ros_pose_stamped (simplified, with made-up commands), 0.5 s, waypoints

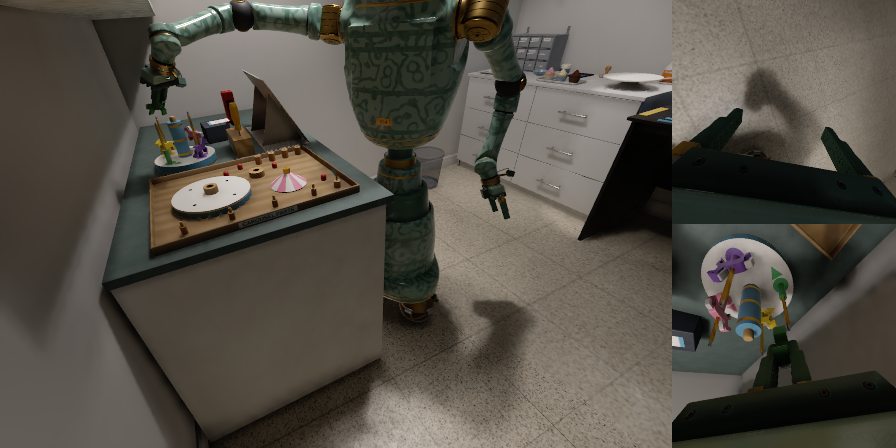R 554 -627 1037, 14 -52 -84, 96 26 0, 16. L -123 392 543, 8 46 -89, 84 45 31, 110. Base. Camera 1104 468 1233, -67 -49 -55, -56 83 -6
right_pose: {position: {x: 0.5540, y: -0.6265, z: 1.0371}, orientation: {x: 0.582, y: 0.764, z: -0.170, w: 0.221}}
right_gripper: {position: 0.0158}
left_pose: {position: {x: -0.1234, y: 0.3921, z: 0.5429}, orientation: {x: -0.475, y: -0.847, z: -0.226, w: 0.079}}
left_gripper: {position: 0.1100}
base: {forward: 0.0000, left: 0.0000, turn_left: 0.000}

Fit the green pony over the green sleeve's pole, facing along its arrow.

right_pose: {position: {x: 0.5582, y: -0.6511, z: 1.0207}, orientation: {x: 0.583, y: 0.762, z: -0.171, w: 0.225}}
right_gripper: {position: 0.0099}
left_pose: {position: {x: -0.1234, y: 0.3921, z: 0.5429}, orientation: {x: -0.475, y: -0.847, z: -0.226, w: 0.078}}
base: {forward: 0.0000, left: 0.0000, turn_left: -0.001}
